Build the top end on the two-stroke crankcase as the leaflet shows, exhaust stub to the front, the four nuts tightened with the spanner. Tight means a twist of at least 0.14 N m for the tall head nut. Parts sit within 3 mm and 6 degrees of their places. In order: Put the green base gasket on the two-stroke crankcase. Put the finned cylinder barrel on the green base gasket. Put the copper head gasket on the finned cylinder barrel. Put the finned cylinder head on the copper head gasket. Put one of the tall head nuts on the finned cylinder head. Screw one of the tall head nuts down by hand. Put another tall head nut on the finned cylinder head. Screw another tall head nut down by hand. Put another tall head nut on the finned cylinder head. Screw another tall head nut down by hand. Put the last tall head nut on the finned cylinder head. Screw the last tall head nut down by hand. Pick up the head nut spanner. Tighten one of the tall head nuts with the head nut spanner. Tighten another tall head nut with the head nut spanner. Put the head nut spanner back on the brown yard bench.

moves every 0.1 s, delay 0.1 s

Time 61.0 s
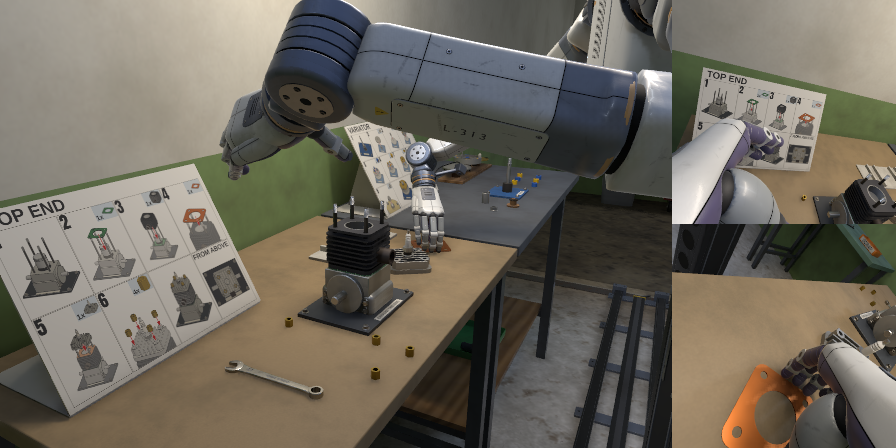C517 R563613583499600499505499400079t515500624i521594626m504595625r488589622l473591608e625523596 L490525407530557576593500463096t515512623i521394624m504394625r487393622l472396602e576515343

Rt501511500i500495500
R502509501t501510500i500495500m500496500
R502508501t501512500i500494500l500499500
Rt501513500i500493500m500495500r500499500l500498501
Rt501514499i500492500m500494500r500498500
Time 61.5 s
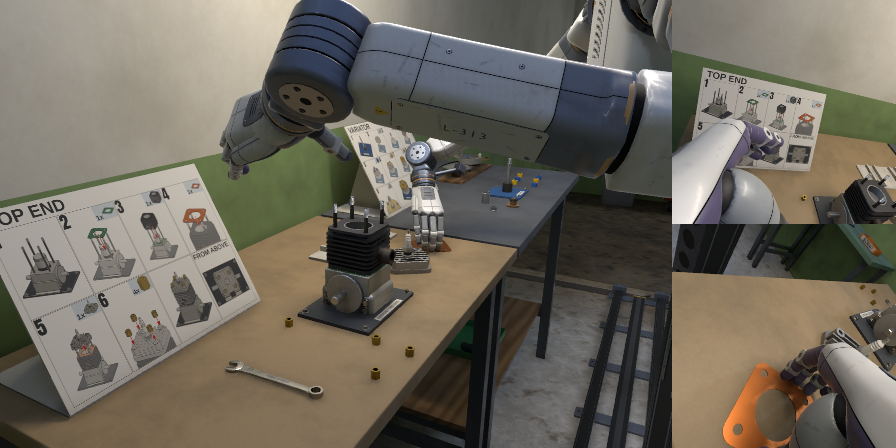C517 R563613583499600500505500400071t515507624i521592626m504595625r488590622l473591608e625523596 L490525407530557576593500463096t515512623i521394624m504394625r487393622l472396602e576515343

Rt501515499i500492500
hold
R499501501500500500500t501517499i500491501
R500498501500500499500t501518499i500490501m500494501
R501495500t501519499
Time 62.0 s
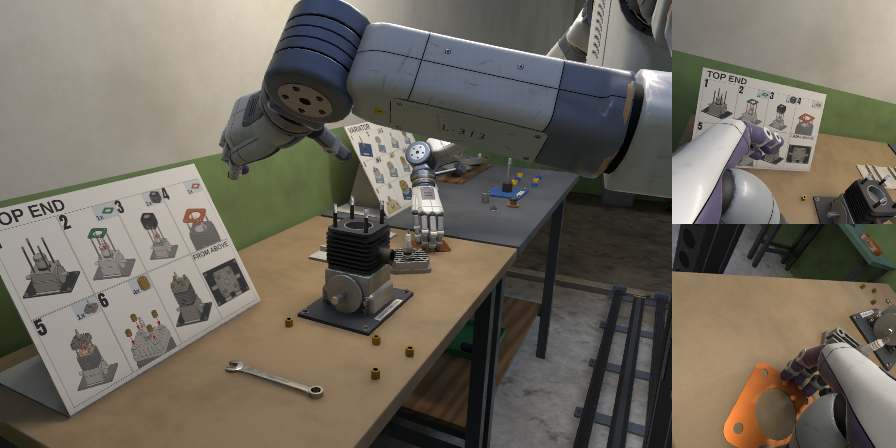C517 R563613583500600500505500400070t515508624i521591626m504595625r488588622l473590609e625522596 L489526407530557576593500463096t515512623i521394624m504394625r487393622l472396602e576515343

R502487500t501520498i499488500m500493500
R502479499t502521498
R501482500t502522498i499487500m500492500
R500491500t502524497i500486500
hold
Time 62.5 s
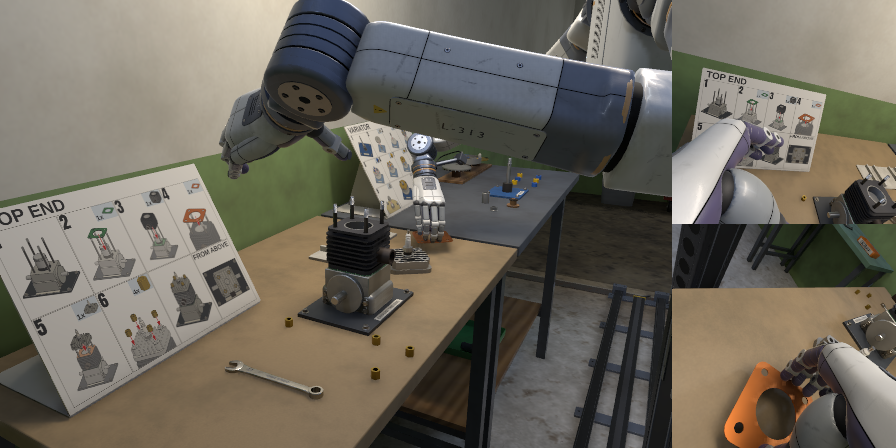C517 R564606583500600500505500400070t514508625i521591626m504595625r488588622l473590609e628519599 L490525407530557576593500463096t515512623i521394624m504394625r487393622l472396602e576515343

Rt502526497i500485500m500491500
hold
R499496497
R497487493
R493475488
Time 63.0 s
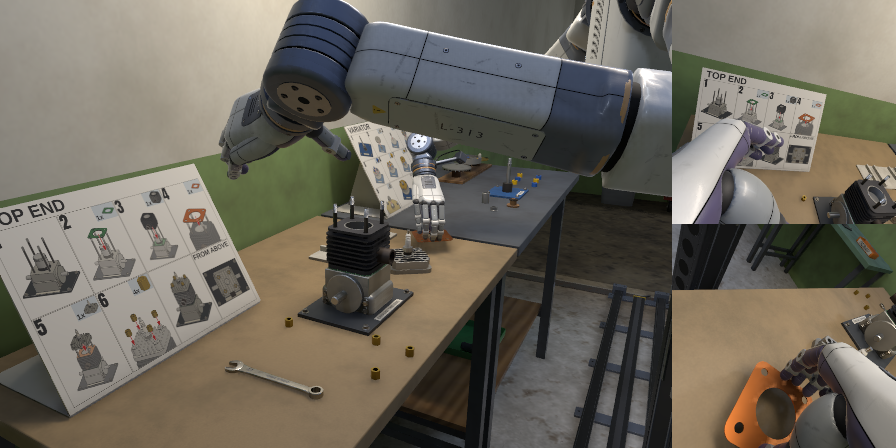C517 R563604582500600500505500400069t514509625i521592626m504595626r488588622l473590609e628518599 L489525407530557576593500463096t515512623i521394624m504394625r487393622l472396602e576515343

R490463483
R488455479
R487450476
R486448476
R486448476e494484506
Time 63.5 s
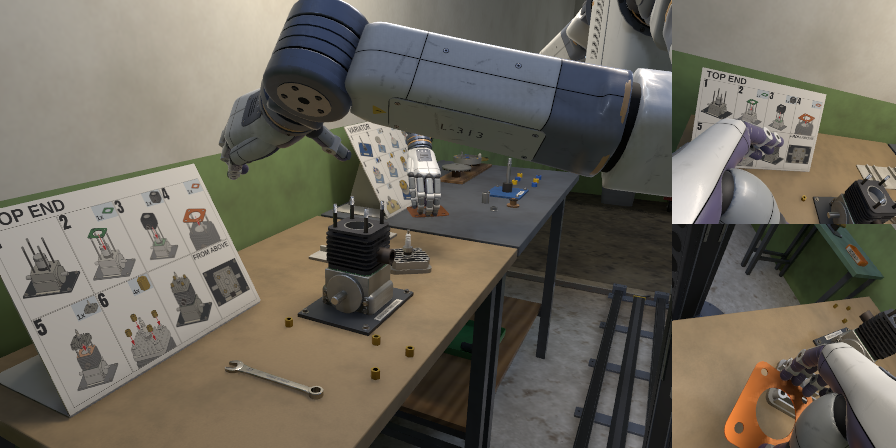C517 R557582572500600500505500400069t514509625i521592626m504595626r488588622l473590609e629511602 L489525407530557576593500463096t515512623i521394624m504394625r487393622l472396602e576515343

R486448476
R487449476
R485450473499501500500
R483453469499502500500
R480462464500505500500
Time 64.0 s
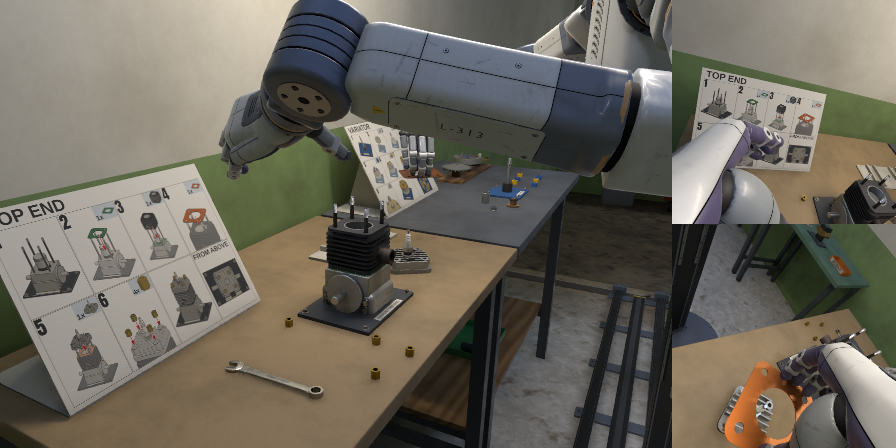C517 R550557559500600500503500400069t514509625i521592626m504595626r488588622l473590609e623506604 L489525407530557576593500463096t515512623i521394624m504394625r487393622l472396602e576515343

R475476457500509500500
R472489452500512501500
R471497449500514501500
R472499449500514501500e468512485
R472500448499514501500e467511483
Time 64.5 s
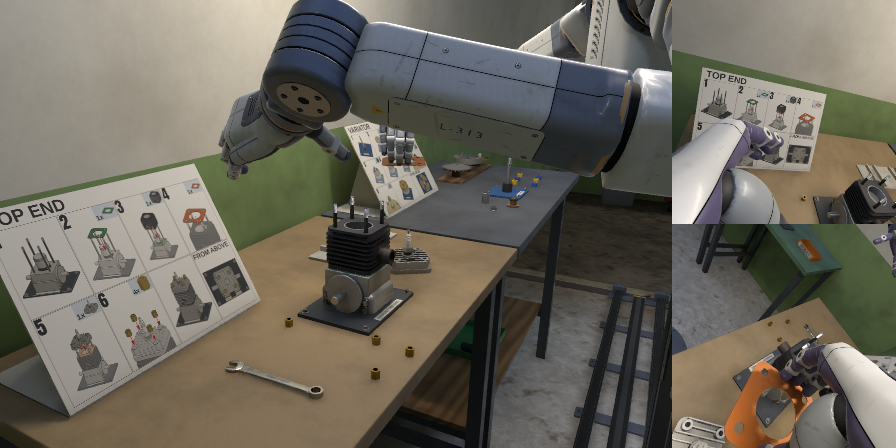C517 R536550535500600501483501401069t514509625i521592626m504595626r488588622l473590609e607512598 L489526407530558576593500463096t515512623i521394624m504394625r487393622l472396602e576515343

R471500448499514502500
R471500448500515502500
R471500449500515501500
R471500449500514501500
R473503452500513502500
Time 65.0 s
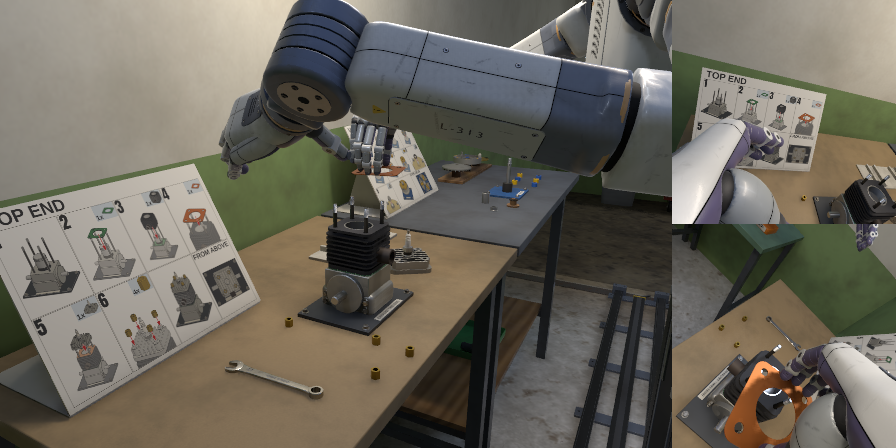C517 R521550510499600501460500408069t514509625i521592626m504595626r488588622l473590609e589517586 L489525407530558576593500463096t515512623i521394624m504394625r487393622l472396602e575515343

R476508458500512502500
R482515468500509501500
R490519482500505501500
R497519494
R500511500
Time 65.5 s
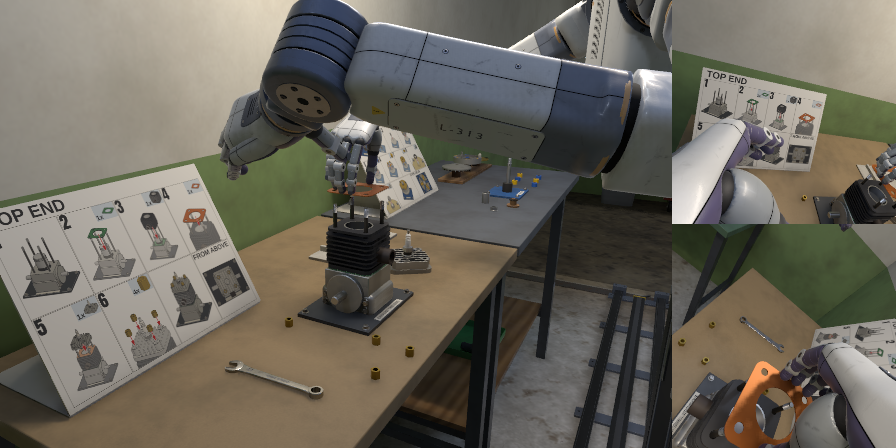C517 R513557496497600501448500415069t514509625i521592626m504595626r488588622l473590609e581522575 L489526407530557576593500463096t515512623i521394624m504394625r487393622l472396602e576515343

R500504501
hold
hold
R501504499500501500500
R502507499
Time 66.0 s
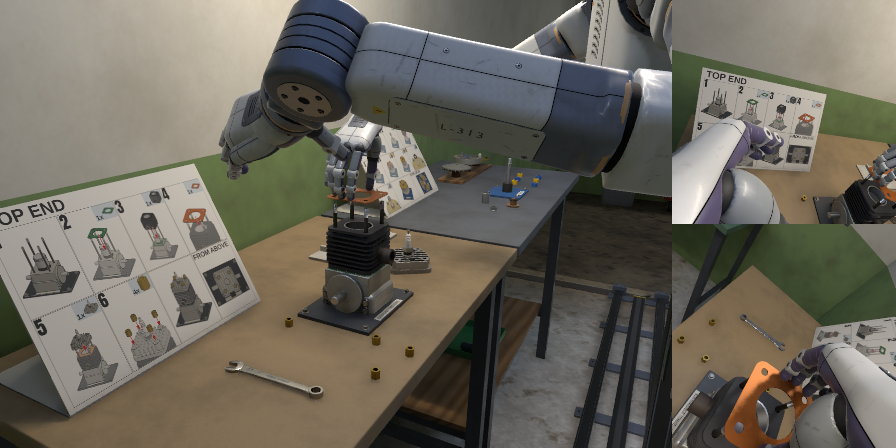C517 R513558496497600501448499415069t514509625i521592626m504595626r488588622l473590609e581523575 L489526407530557576593500463096t515512623i521394624m504394625r487393622l472396602e576515343

R502511500
R501512500
R500515500
R500517499
R500518500
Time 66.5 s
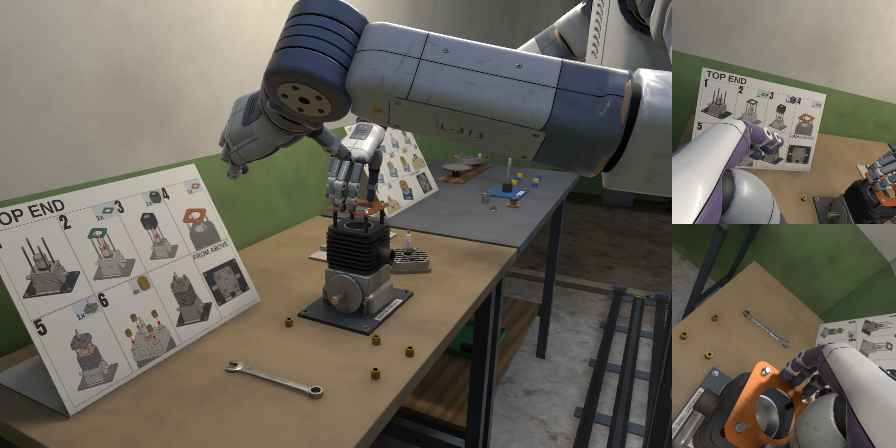C517 R514565496497600501448499415069t514509625i521592626m504595626r488588622l473590609e583526574 L489525407530557576593500463096t515512623i521394624m504394625r487393622l472396602e576515343

R500518501t502526496r500497500
R500515501
R500513501
hold
R500503500
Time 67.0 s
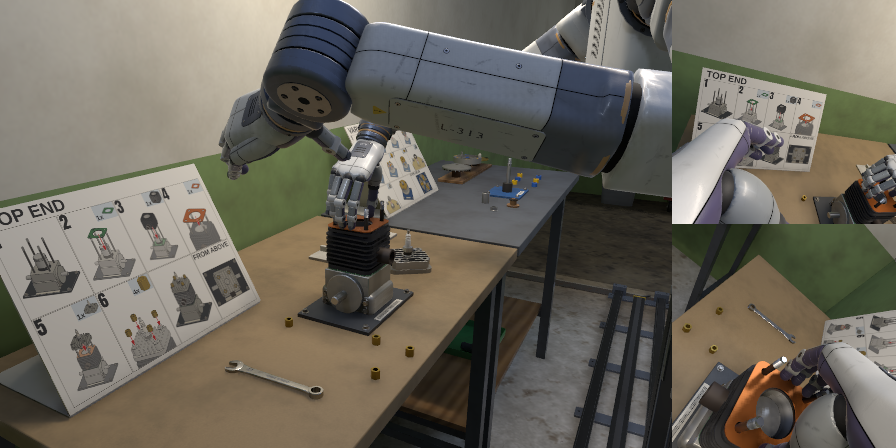C517 R514572496497600501448499415069t514509625i521592626m504595626r488587622l472590609e585528573 L489525407530557576593500463096t515512623i521394624m504394625r487393622l472396602e576515343

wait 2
Rt502522498i499487501m500492500r499500500l501501500
Rt501505501i499498501m499500500r499508501l500506497
Rt501486500i499506500m500508500r499514500l500512495
Rt501480498i500511499m500511499r499517500
Rt501476496r500513499l501509495
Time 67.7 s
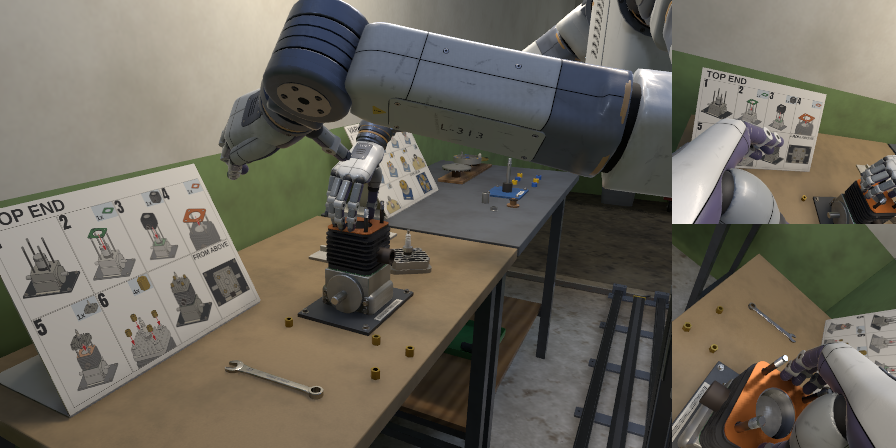C517 R514572496497600501447499415077t515504626i521595626m504599626r487597622l472596606e585528573 L489525407530557576593500463096t515512623i521394624m504394625r487393622l472396602e576515343

Ri500508499m500505500l500507496
Rt500495499i500504499l500505497
Rl499504498
Rt500502501
hold
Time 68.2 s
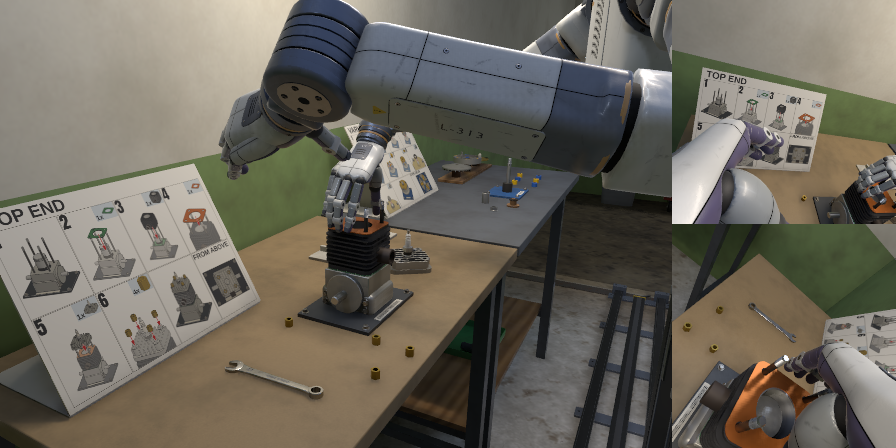C517 R514572496497600501447499415096t515486622i521605624m504607626r488607622l472603603e585528573 L489525407530557576593500463096t515512623i521394624m504394625r487393622l472396602e576515343

hold
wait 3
R500495500
R500486500
R500478500
R500475500
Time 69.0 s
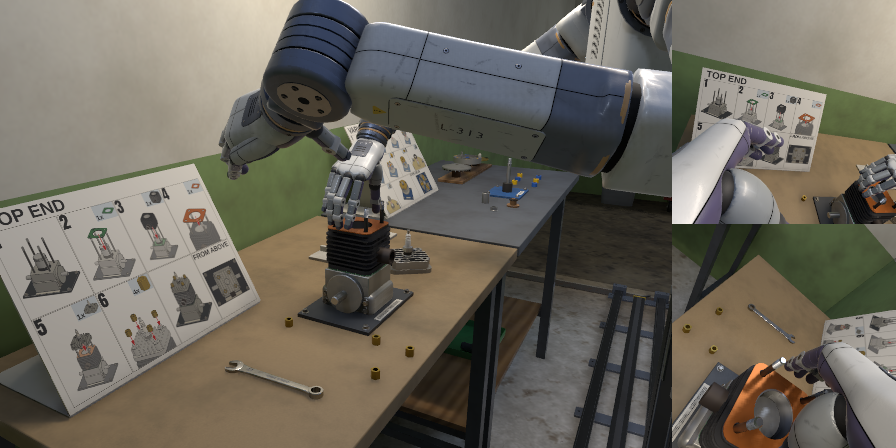C517 R514568496497600501447499415096t515488623i521606624m504607626r488607622l472604602e584527574 L489525407530557576593500463096t515512623i521394624m504394625r487393622l472396602e576515343

R500476500
R499479500
R500486500
R500494500
hold
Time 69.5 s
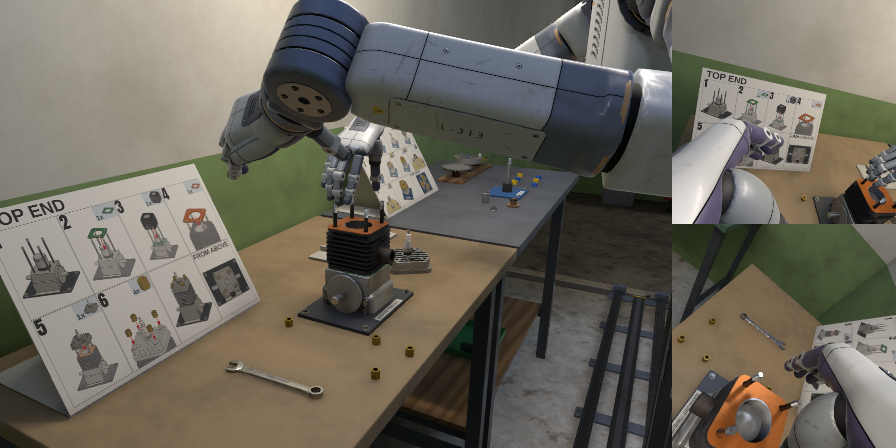C517 R514559496497600501447499415096t515488623i521606624m504607626r488607622l472604602e582524575 L489525407530557576593500463096t515512623i521394624m504394625r487393622l472396602e576515343

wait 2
Rt500499500i500502500
Rt500493497i500508496m500504497r500502499
Rt500485492i500516491m500511493r500509495l500505497
Rt502481488i500518488m500519487r500513492l500509494
Rt500483487i500519486m500519486r500520486l498516486
